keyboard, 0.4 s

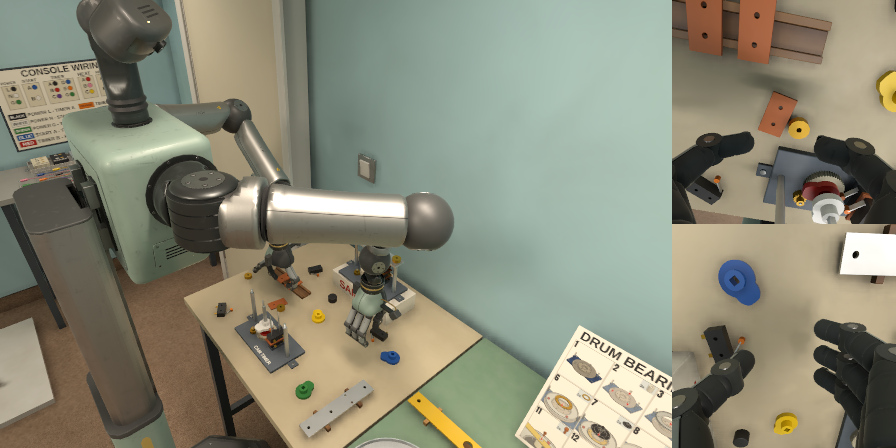R 87 837 807, -3 100 -3, -71 -5 -71, 48, tips 0 -34 145, 23 33 146, 0 32 147, -23 32 147. L -168 858 1029, 0 100 1, 75 1 -66, 44, tips 0 32 129, 23 -103 129, 0 -30 131, -23 -103 129. Base. Camera 939, 0 53 85, 100 0 0

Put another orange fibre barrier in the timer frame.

L> a1 f31 w1 x1
